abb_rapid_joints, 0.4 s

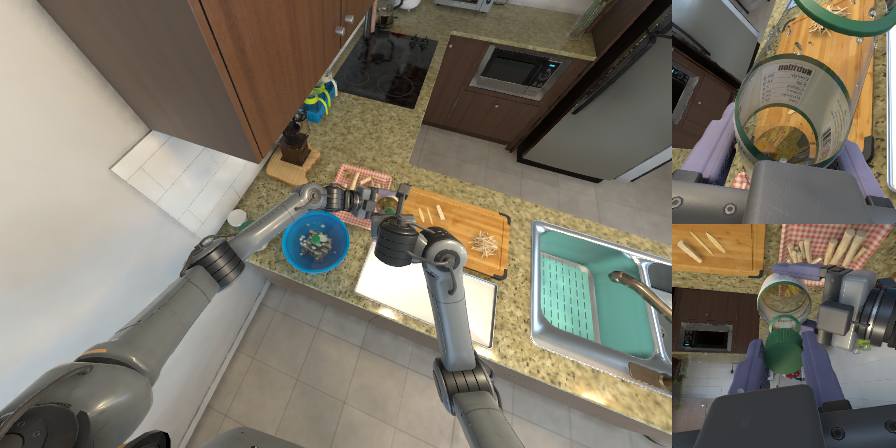R joints 26 3 -25 110 -67 -95 -100, 550 -47 1269, 70 1 -72, -15 98 -14, 31. L joints 46 14 -51 56 -38 7 -19, 662 -46 1152, 39 -83 -40, -72 0 -70, 70. Torso joints 780. Base. Head 15 63. Camera 221 16 1813, 44 12 -89, 26 -97 0
T_ROB_R: MoveAbsJ [26.2,2.6,-25.5,109.6,-67.4,-95.4,-99.5], vmax, fine, tool0;
T_ROB_R: g_MoveTo 31.3;
T_ROB_L: MoveAbsJ [46.5,14.3,-51.4,56.5,-37.6,6.7,-18.6], vmax, fine, tool0;
T_ROB_L: g_MoveTo 70.3;
Set_torso [780.1];
Set_base [0.0,0.0,0.0];
Set_head [14.9,62.9];

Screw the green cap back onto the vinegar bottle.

T_ROB_R: MoveAbsJ [26.7,3.0,-25.9,109.1,-67.3,-95.0,-99.1], vmax, fine, tool0;
T_ROB_R: g_MoveTo 0.0;
T_ROB_L: MoveAbsJ [46.4,14.3,-51.4,56.6,-37.3,6.7,-18.8], vmax, fine, tool0;
T_ROB_L: g_MoveTo 65.9;
